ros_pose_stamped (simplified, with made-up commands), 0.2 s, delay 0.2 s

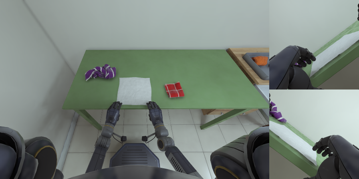R 387 -101 815, 69 14 -71, 69 15 71, 71, tips 15 4 125, 21 90 126, 4 90 125, -13 89 122, -27 90 109. L 387 104 814, 69 -15 -71, -69 15 -70, 73, tips 15 -2 125, 21 -91 126, 4 -90 125, -13 -89 122, -27 -86 110. Base. Head 0 56. Camera 102 -1 1490, 56 0 -83, 0 -100 0
right_pose: {position: {x: 0.3874, y: -0.1010, z: 0.8151}, orientation: {x: 0.581, y: 0.718, z: 0.296, w: 0.242}}
right_gripper: {position: 0.0714}
right_thumb: {thumb_x: 0.0150, thumb_y: 0.0037, thumb_z: 0.1247}
right_index: {index_x: 0.0212, index_y: 0.0900, index_z: 0.1257}
right_middle: {middle_x: 0.0043, middle_y: 0.0901, middle_z: 0.1254}
right_ring: {ring_x: -0.0129, ring_y: 0.0887, ring_z: 0.1221}
right_little: {little_x: -0.0271, little_y: 0.0897, little_z: 0.1090}
left_pose: {position: {x: 0.3873, y: 0.1041, z: 0.8144}, orientation: {x: -0.582, y: 0.718, z: -0.297, w: 0.239}}
left_gripper: {position: 0.0730}
left_thumb: {thumb_x: 0.0148, thumb_y: -0.0022, thumb_z: 0.1246}
left_index: {index_x: 0.0214, index_y: -0.0905, index_z: 0.1257}
left_middle: {middle_x: 0.0043, middle_y: -0.0899, middle_z: 0.1255}
left_ring: {ring_x: -0.0125, ring_y: -0.0890, ring_z: 0.1219}
left_little: {little_x: -0.0274, little_y: -0.0863, little_z: 0.1101}
base: {forward: 0.0000, left: 0.0000, turn_left: 0.000}
head: {pan: -0.001, tilt: 0.978}

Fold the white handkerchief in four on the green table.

right_pose: {position: {x: 0.3910, y: -0.1017, z: 0.8159}, orientation: {x: 0.581, y: 0.718, z: 0.296, w: 0.242}}
right_gripper: {position: 0.0724}
right_thumb: {thumb_x: 0.0150, thumb_y: 0.0030, thumb_z: 0.1248}
right_index: {index_x: 0.0211, index_y: 0.0906, index_z: 0.1256}
right_middle: {middle_x: 0.0044, middle_y: 0.0905, middle_z: 0.1253}
right_ring: {ring_x: -0.0122, ring_y: 0.0914, ring_z: 0.1215}
right_little: {little_x: -0.0274, little_y: 0.0931, little_z: 0.1082}
left_pose: {position: {x: 0.3919, y: 0.1043, z: 0.8154}, orientation: {x: -0.582, y: 0.718, z: -0.298, w: 0.239}}
left_gripper: {position: 0.0731}
left_thumb: {thumb_x: 0.0145, thumb_y: -0.0027, thumb_z: 0.1244}
left_index: {index_x: 0.0216, index_y: -0.0913, index_z: 0.1261}
left_middle: {middle_x: 0.0043, middle_y: -0.0899, middle_z: 0.1257}
left_ring: {ring_x: -0.0128, ring_y: -0.0909, ring_z: 0.1211}
left_little: {little_x: -0.0272, little_y: -0.0925, little_z: 0.1077}
